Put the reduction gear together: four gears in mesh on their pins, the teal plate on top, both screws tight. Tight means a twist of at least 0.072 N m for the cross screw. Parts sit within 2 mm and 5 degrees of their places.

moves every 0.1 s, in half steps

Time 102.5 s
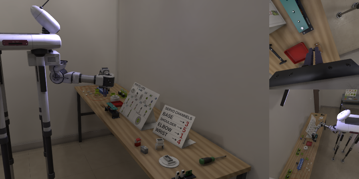C514 R437646750500600500404500472008e453589663

R541496423498438500500e496498418
R541498423500436500500
R541498423500436500500
R541498423498436500500
R541496423498436500500
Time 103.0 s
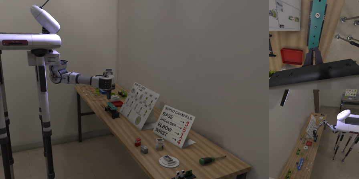C514 R447645730500600500432500427008e450587640

R541498423500434500500
R541498423500434500500e473496427
R539498423498436500500e472496433
R539498423498436500500e470494437
R538500427500440500500e469494443
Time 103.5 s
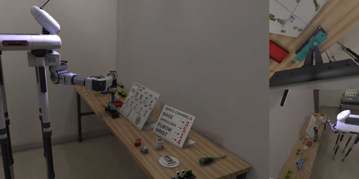C514 R459645707500600500492500400008e442585620

R535504435500446500500e470502449
R525516455500462500500e480502470
R515530474498478500500e490512485
R507530489498488500500
R502526496
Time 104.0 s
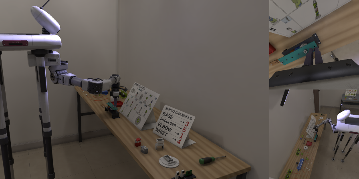C514 R464650698500600500519500402008e438587612

R500516498
hold
hold
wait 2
R502504500
R502506498
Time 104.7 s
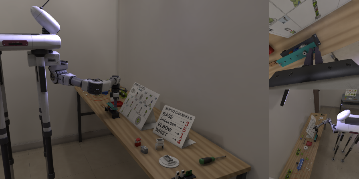C514 R464652698500600500518500402008e438588612

R502508498
R500508500
R500506500
R500506500
hold
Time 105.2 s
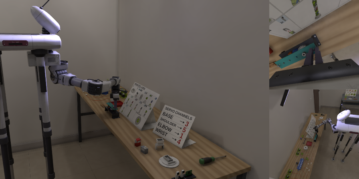C514 R464654698500600500518500402008e437589612

hold
hold
R500502500
R502504502
R502504502
R500506500
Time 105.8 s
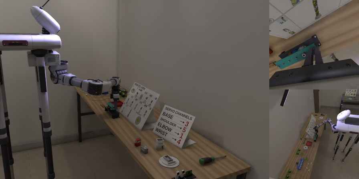C514 R464655698500600500518500402008e438589612

hold
hold
hold
R500502498500548498500
R500502498500598498500
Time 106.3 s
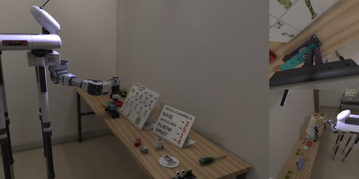C514 R464655698501600500494500400008e437590612

R500502500500616500500e496522498
R500502500500618500500
R500502500500618500500
R500502500502618500500
R500502500502618500500e494528499
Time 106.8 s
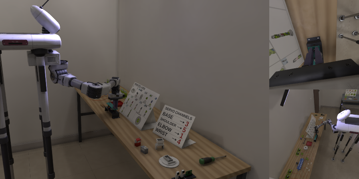C514 R464655698500600500408500461008e437594612

R500502500500618500500
R502502500500618500500
R502502500500618500500
R502502500500618500500e494530503
R502502500500616500500
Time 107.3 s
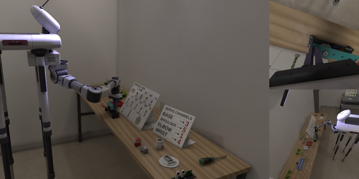C514 R464655698500600500418500557008e435601613

R502502500500616500500
R502502500500618498500e493532505
R502502500500618498500e496516502
R502502500500618500500e500496498
R502502500500618500500
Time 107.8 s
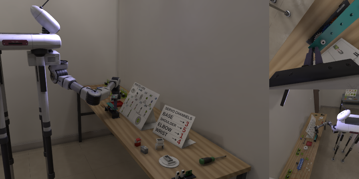C514 R464655698499600500525500597008e434606613

R502502500500616500500e498510502
R502502500500616500500e502494498
R502502500500618500500
R502502500500618500500
R502500498500610500500
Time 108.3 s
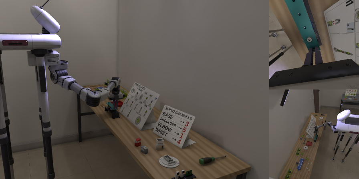C514 R464655698500600501598500522008e434608614

R502498498500568500500
R502496498500524500500
hold
hold
R502494498498498500514
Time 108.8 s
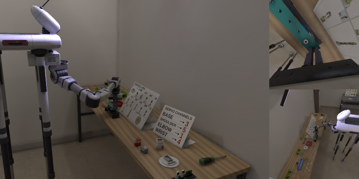C514 R464655698499600501600501501008e433610614

R502494498498498500506
hold
hold
hold
hold
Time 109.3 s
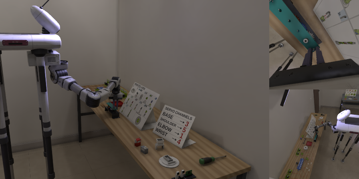C514 R464655698499600500600501502014e434610614

hold
hold
hold
R500502500500454500500
R500502500500406500500
R500500500500390500500
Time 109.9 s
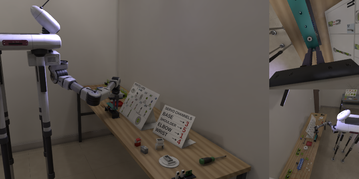C514 R464655698499600500589501545014e434607614

R500498500500390500500
R500500500500388500500e504480496
R498502500502388500500
R500500500500388500500
R500500500500388500500
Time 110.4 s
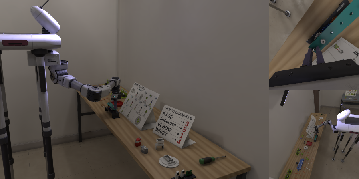C514 R464655698500600499504501600014e436600613

R500500500500388500500
R500500500500388500500e502484498
R500500500500388500500
R500500500500388500500
R500500500500390500500
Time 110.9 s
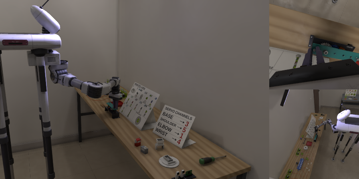C514 R464655698500600499415501553014e437594612

R500500500500390500500e502486500
R500500500500388502500
R500500500500388502500
R500500500500388500500e502488502
R500500500500388500500
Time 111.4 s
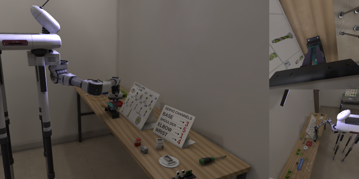C514 R464655698500600500412500452014e437589612

R500500500500388500500
R500500500500388500500
R500500500500388500500e500492498
R500500500500390500500
R500500500500390500500
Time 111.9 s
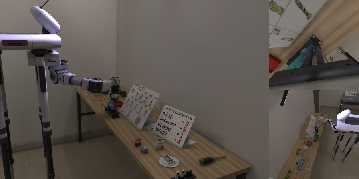C514 R464655698501600500498500400014e438586612

R500500500500388500500
R500500500500388500500e500494500
R500500500500396500486
R500502500500436500500
R500502500500478500500
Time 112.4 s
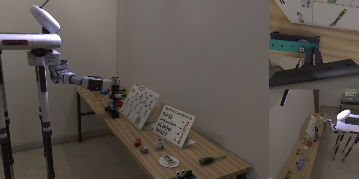C514 R464655698500600501572500430008e438583612

hold
hold
R502500500498500500500
hold
R502500500500500500500
hold
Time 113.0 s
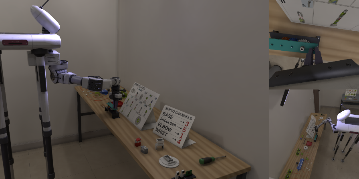C514 R464655698500600500572500431008e438583613

R502500500500508500500
R502500500500548500500
R502500500500590498500
R502500500500610498500e498512496
R502500498500614500500
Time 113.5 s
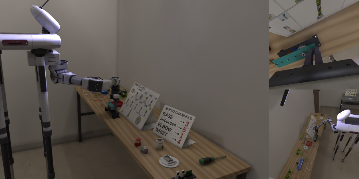C514 R464655698500600500514500401008e438585613

R502500498500614500500
R502500500500614500500
R502500500500614500500e498518498
R502500498500614500500
R502500498500614498500
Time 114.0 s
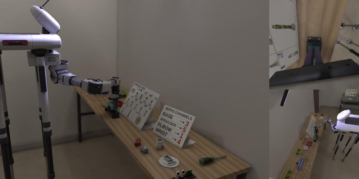C514 R464655698500600500420500440008e437588612

R502500498498614498500
R502500498500614500500e498518502
R502500498500614500500
R502500498500614500500
R502500498498612500500e498518500
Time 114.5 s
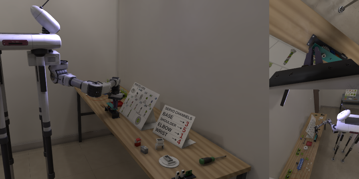C514 R464655698500600500409500541008e437592612

R502500498498612500500
R502500498500614500500
R502500498500614498500e496522502
R502500498498614498500
R502500500500614500500
